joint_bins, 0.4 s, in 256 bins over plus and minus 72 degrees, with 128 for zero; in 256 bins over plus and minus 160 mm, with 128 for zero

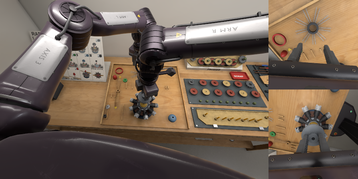R joints 110 8 -108 105 -70 15 67, 392 27 180, 0 1 -100, -87 -50 0, 27. L joints 98 6 -121 52 -70 25 -61, 621 102 122, 0 0 -100, -33 -94 0, 57. Torso joints 773. Base. Head 13 58. Camera 125 16 649, 52 12 -85, 23 -97 0

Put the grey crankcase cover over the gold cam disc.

126 127 127 127 129 126 128 26 128 128 128 128 128 128 128 132 128 128 128 128 128 128
